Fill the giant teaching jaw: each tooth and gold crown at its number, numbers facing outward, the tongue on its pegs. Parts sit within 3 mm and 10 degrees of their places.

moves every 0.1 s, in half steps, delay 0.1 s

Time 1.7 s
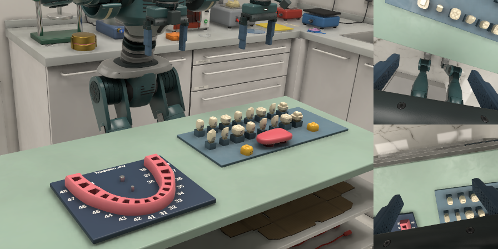C523 R488588580501600500578499562110e416545559 L557587610500600500422500438110e588545676

hold
R500506500 L500506500
R500518500e500518500 L500518500e500518500
R500534500e500534500 L500534500e500534500
R500546500e500544500 L500546500e500544500
R500550500e500546500 L500550500e500546500
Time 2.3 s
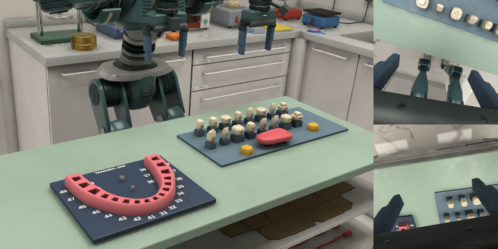C523 R488595580501600500578499562110e416552559 L557594610500600501422500438110e588551676

R500548500e500546500 L500548500e500546500
R500544500e500544500 L500546500e500544500
R500540500e500542500 L500540500e500542500
R500528500e502534500 L500526500e498534500
L500510500
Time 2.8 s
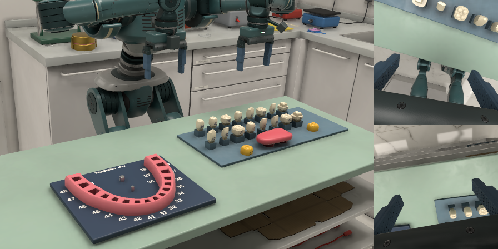C523 R488607580501600500578499562110e416563559 L557606610500600501422500438110e588563676

hold
hold
hold
hold
B500500501
B499498506
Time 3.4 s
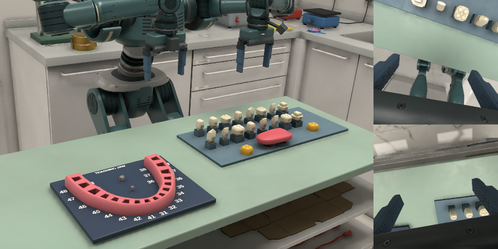C523 R488606580501600500578499562110e416563559 L557606610500600500422500438110e588563676

B498495515
B497492525
B496489534
B495486543
B495483552
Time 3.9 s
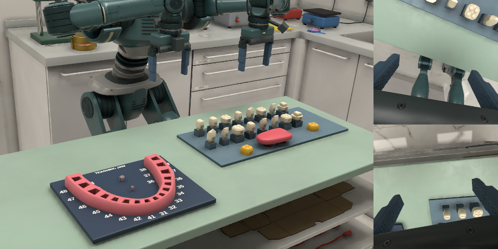C523 R493606581501600500572499569110e424563553 L559606617499600500428500431110e583563688

B494481559
B493479565
R500500500 L500500500 B493478570
B493476574
B492475577
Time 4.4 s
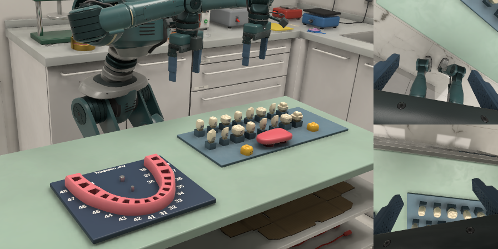C523 R506606586501600500553499585110e447563541 L561606637499600500447500415110e566563713

B492474579
B492474579
B492475578
B493476576
B493477572
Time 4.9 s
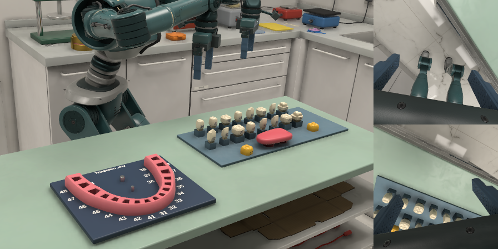C523 R519607596500600501526499597110e476563536 L556606661499600500474500403110e539563735

B493478567
B494480562
B494483555
B495485547
B496488539
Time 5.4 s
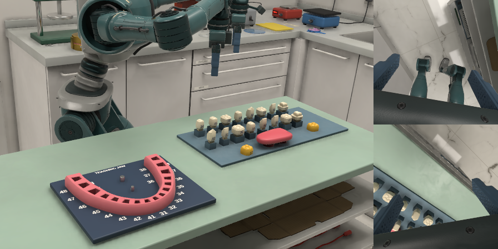C523 R527607606500600501502499600110e498563538 L548606679499600500498500400110e514563746

B497491530
B497494520
B499497510
hold
hold
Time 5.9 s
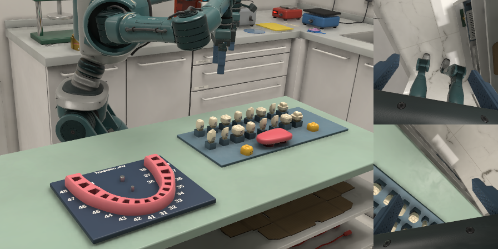C523 R529606611500600501494499600110e505563540 L544606684499600500506500400110e507563748

hold
hold
hold
R500500498500504500500
R503500494500510500500
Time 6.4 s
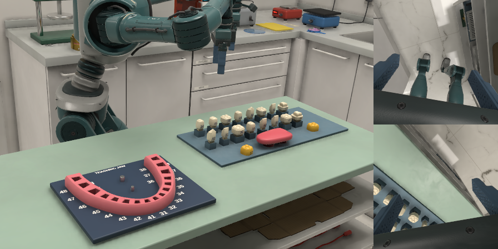C523 R529607611500600501494499600110e505563540 L544606684499600500506500400110e507563748

R505500491500520500500
R506502485500532500500
R509502479500542500500
R510502475500550500500
R510504471500558500500
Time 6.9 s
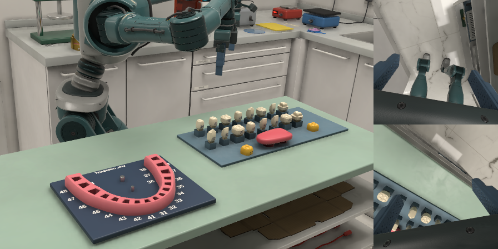C523 R531607607500600501523499597110e502564537 L544606684499600500506500400110e507563748

R513504468500566500500
R514504464500572500500
R512504459500576500500
R511506457500580500500
R511506455500584500500
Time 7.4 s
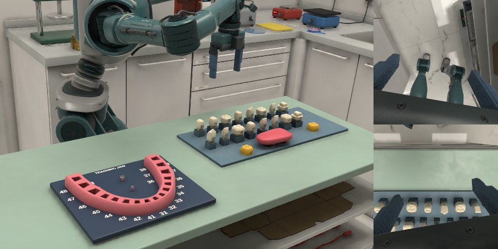C523 R535608597501600501579499562110e496566531 L544606684499600500506500400110e507563748

R509506453500586500500
R507506453498584500500
R505506452498582500500
R505506454500580500500
R502506458500576500500
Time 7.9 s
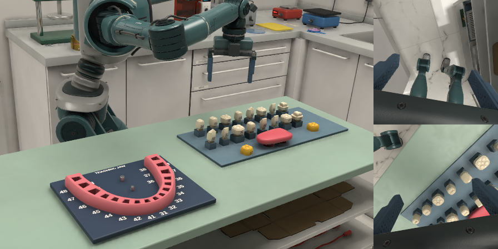C523 R537610584501600501599499486110e488568526 L544606684499600500506500400110e507563748

R502506460498572500500
R500506464498564500500
R499506467500556500500
R498504471500548500500
R499502478500538502500
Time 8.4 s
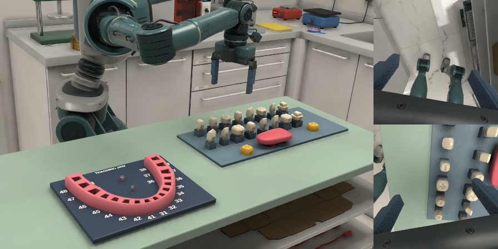C523 R537611574501600500572500431110e482570522 L544606684499600500506500400110e507563748

R500502486500526502500
R499502492498516500500
R499500496498508500500
R500500498500502500500
hold
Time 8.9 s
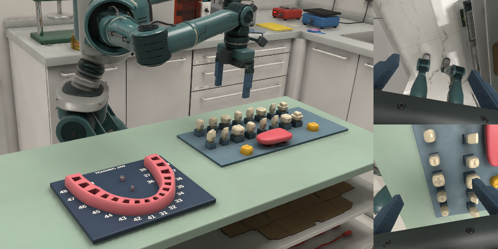C523 R537612571500600500558500419110e481570522 L544606684499600500506500400110e507563748

hold
R498502500500500500460
R495512495500502500460
R491522493500502498460
R489534490500502498460
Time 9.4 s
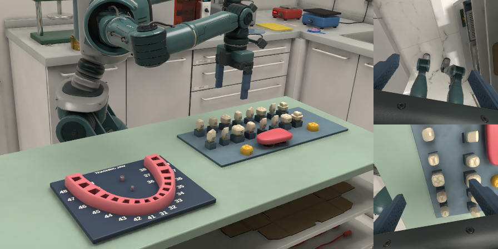C523 R536614570500600500557500418092e479571521 L544606684499600500506500400110e507563748

R489542490502504500460
R493546493502502500460
R495544495500500500467
R496540497
R500536498
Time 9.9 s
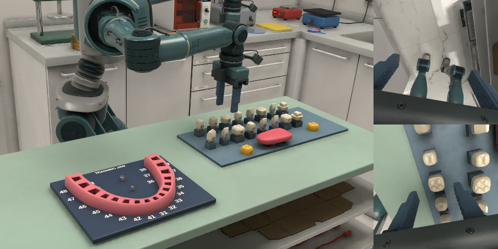C523 R534626568500600501556500417047e476574520 L544606684499600500506500400110e507563748

R500534500
R500530500
R500524500
R500518500
R500512500
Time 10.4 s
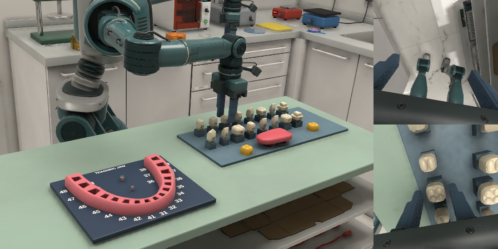C523 R534634568500600501556500417041e476575520 L544606684499600500506500400110e507563748

hold
hold
hold
R500498500500500500460
hold
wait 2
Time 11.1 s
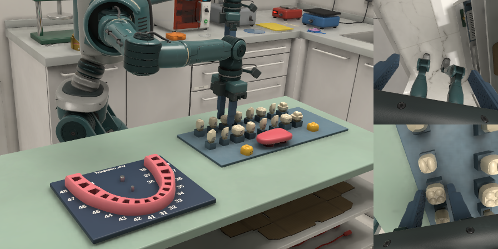C523 R534634568500600501556500417028e476575520 L544606684499600500506500400110e507563748

hold
hold
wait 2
R500482500
R500462500
R500444500
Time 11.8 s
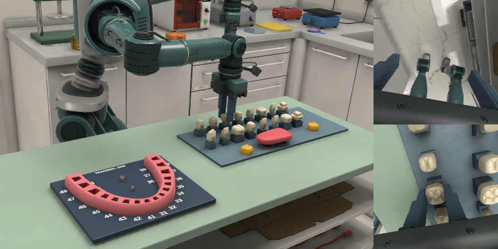C523 R534630568501600501556500417027e476574520 L544606684499600500506500400110e507563748

R498436498500498500500
R488450484500486500500
R475470466500470500500
R463480452500464500500
R458482445500462500500
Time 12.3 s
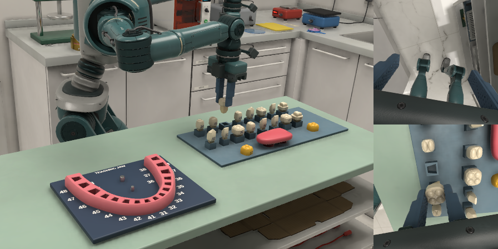C523 R529618561501600501570500429027e468573517 L544606684499600500506500400110e507563748

R456490443500462502500
R456498441500464502500
R456500441500464502500
R456500441500462500500
R456500443500462500500e435514500 Le500498500
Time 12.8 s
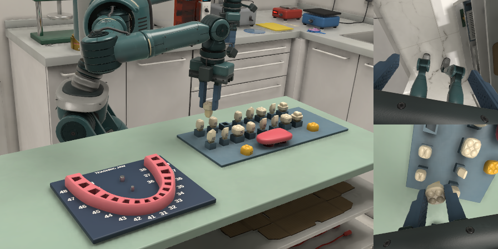C523 R518617545501600501591500458027e448574515 L544606684499600500506500400110e507563748

R456500443500464502500
R456500441500464502500
R456500441500462502500
R456500443500462500500
R456502443500462500500
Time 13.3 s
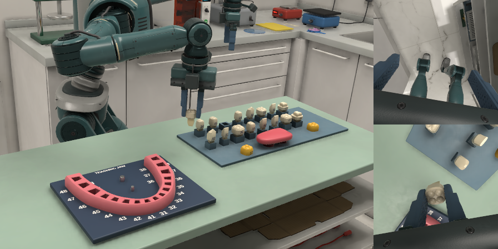C523 R506617529500600501600500493027e432577517 L544606684499600500506500400110e507563748

R456506443500462500500
R456508443500464502500
R456510441498464502500e459494514
R456510441500462500500e461492514
R456512443500462500500
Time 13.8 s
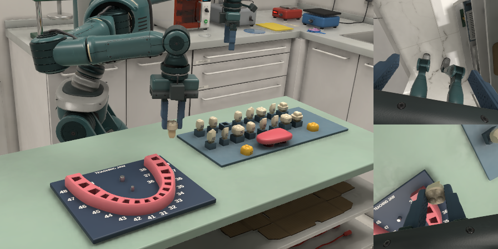C523 R494620512500600501596500528027e420576521 L544606684499600500506500400110e507563748

R458514445500464500500
R468512457500468500500
R480510473500476500500
R490506486498486502500
hold
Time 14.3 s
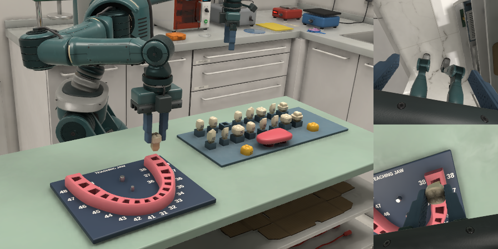C523 R486623502500600500586500551027e414576523 L544606684499600500506500400110e507563748

R500500500500500500500
hold
R502502500
R504512499500500498500
R507524497
R505532497500500498500e498510502
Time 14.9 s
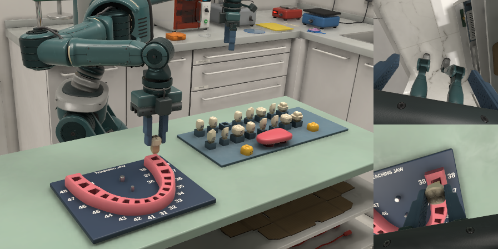C523 R487625502501600500586499551027e414576523 L544606684499600500506500400110e507563748

R502532498
R502528498
R500524500
R500516502
R500512502
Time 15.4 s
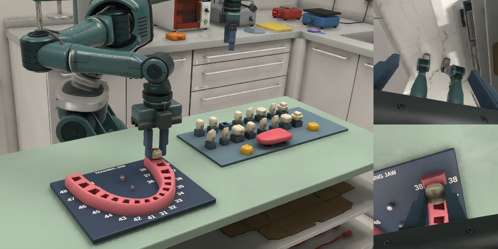C523 R487632501501600500586499551027e414577523 L544606684499600500506500400110e507563748

hold
hold
hold
R502504500500500500510
hold
hold
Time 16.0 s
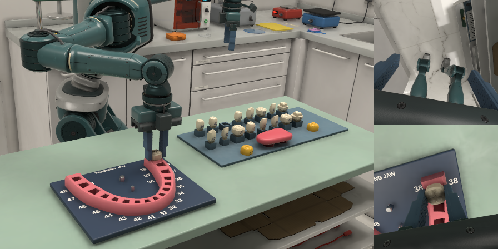C523 R488633502501600500586499552035e414577523 L544606684499600500506500400110e507563748

hold
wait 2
R500478500500500500506
R504458503500502500500
R521458521500514500500e511500494
R542468543500526500500e530506486
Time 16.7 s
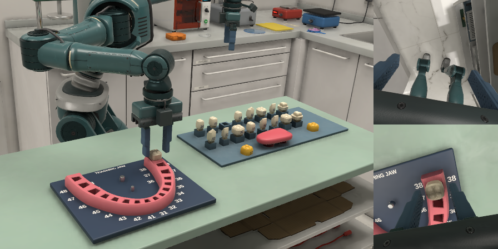C523 R488628502501600500587499550043e416576522 L544606684499600500506500400110e507563748

R560478560500530500500
R570488569500532500500
R572496574500532500500
R574498574500532498500
R574500572500532498500
